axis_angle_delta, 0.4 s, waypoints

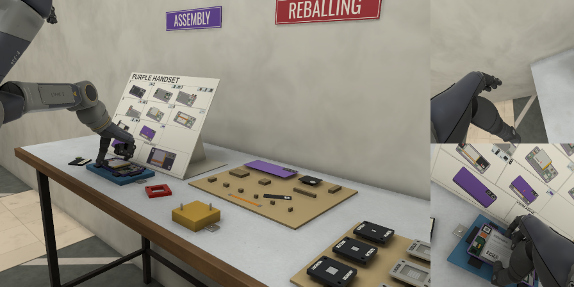R 335 -146 23, 1 10 -99, 94 -34 -2, 33, tips 14 14 110, 15 79 110, 7 45 63, -10 43 56, -22 42 51. L 493 279 445, 0 0 -100, -100 0 0, 96, tips 15 12 123, 21 -106 124, 4 -106 125, -13 -107 122, -28 -104 102. Base. Camera -424 -785 335, 89 38 -25, 40 -92 1

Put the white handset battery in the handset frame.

right position: 0.0 0.0 0.1; rotation: -0.52 -0.56 -0.65 0.1; gripper: 3.2; thumb: 0.0 -0.1 0.1; index: 0.0 0.1 0.1; middle: 0.0 0.0 0.0; ring: 0.0 -0.1 0.1; little: 0.1 0.0 0.1
left position: 0.0 0.0 0.0; rotation: 0.30 -0.95 -0.12 0.1
base: 0.0 0.0 0.0
